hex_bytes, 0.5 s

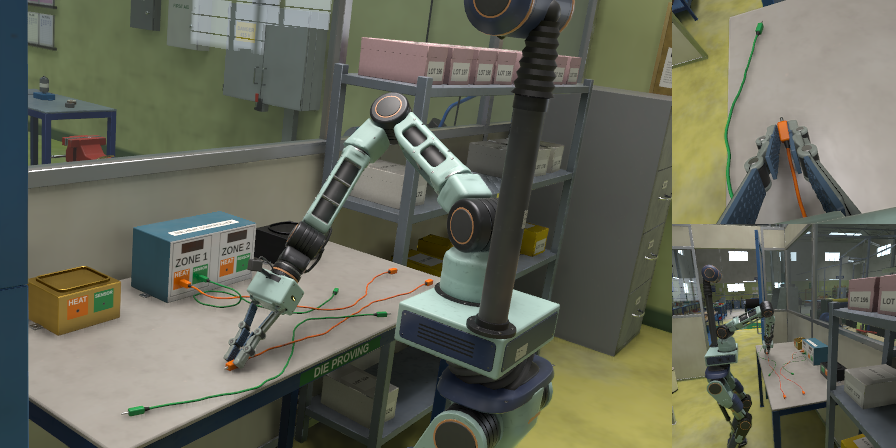R -126 670 1365, -40 74 -54, -81 0 59, 14. Base. Camera 1515, 3 27 96, 99 -11 0

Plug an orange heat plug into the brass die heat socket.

8A082C77A78E80187DFFF800800800
